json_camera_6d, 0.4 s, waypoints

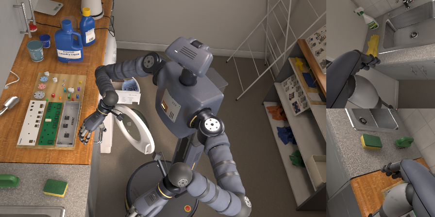R -332 134 1523, -13 64 76, -73 45 -51, 96, tips 15 -12 123, 21 106 124, 4 106 125, -13 107 122, -28 104 102. L -69 349 1053, -13 64 76, 84 -34 43, 96, tips 15 12 123, 21 -106 124, 4 -106 125, -13 -107 122, -28 -104 102. Base. Camera 1431, 13 -64 -76
{"right": {"position": [-0.332, 0.134, 1.523], "rotation": [0.670, 0.618, -0.411, -0.732, 0.454, -0.509], "gripper": 0.096, "thumb": [0.015, -0.012, 0.123], "index": [0.021, 0.106, 0.124], "middle": [0.004, 0.106, 0.125], "ring": [-0.013, 0.107, 0.122], "little": [-0.028, 0.104, 0.102]}, "left": {"position": [-0.069, 0.349, 1.053], "rotation": [-0.531, -0.690, 0.492, 0.838, -0.340, 0.427], "gripper": 0.096, "thumb": [0.015, 0.012, 0.123], "index": [0.021, -0.106, 0.124], "middle": [0.004, -0.106, 0.125], "ring": [-0.013, -0.107, 0.122], "little": [-0.028, -0.104, 0.102]}, "base": [0.000, 0.000, 0.000]}

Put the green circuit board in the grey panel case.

{"right": {"position": [-0.331, 0.133, 1.523], "rotation": [0.670, 0.619, -0.411, -0.731, 0.453, -0.509], "gripper": 0.096, "thumb": [0.015, -0.012, 0.123], "index": [0.021, 0.106, 0.124], "middle": [0.004, 0.106, 0.125], "ring": [-0.013, 0.107, 0.122], "little": [-0.028, 0.104, 0.102]}, "left": {"position": [-0.067, 0.348, 1.053], "rotation": [-0.531, -0.690, 0.492, 0.837, -0.338, 0.429], "gripper": 0.096, "thumb": [0.015, 0.012, 0.123], "index": [0.021, -0.106, 0.124], "middle": [0.004, -0.106, 0.125], "ring": [-0.013, -0.107, 0.122], "little": [-0.028, -0.104, 0.102]}, "base": [0.059, -0.006, -0.201]}
